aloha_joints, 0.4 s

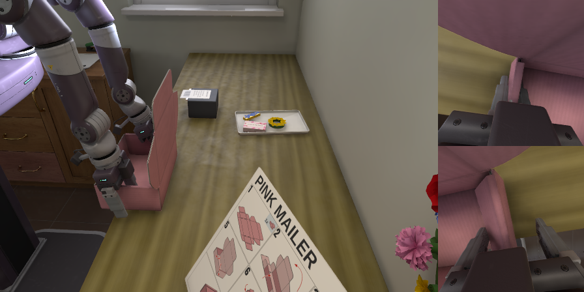R joints -3 65 -7 113 13 -2 -9, 472 -168 817, 18 0 -98, -1 -100 -1, 85. L joints -18 58 19 92 32 -15 -15, 517 74 803, 42 1 -91, 0 -100 -1, 13. Torso joints 757. Base. Camera 747 -734 1383, -5 82 -57, 100 6 -1
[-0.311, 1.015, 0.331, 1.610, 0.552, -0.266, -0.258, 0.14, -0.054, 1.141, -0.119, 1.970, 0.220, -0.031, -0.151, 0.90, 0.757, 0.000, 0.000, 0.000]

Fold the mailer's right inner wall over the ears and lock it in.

[-0.313, 1.042, 0.328, 1.593, 0.561, -0.279, -0.274, 0.04, -0.045, 1.171, -0.058, 1.941, 0.013, -0.354, 0.050, 0.90, 0.756, 0.000, 0.000, 0.000]
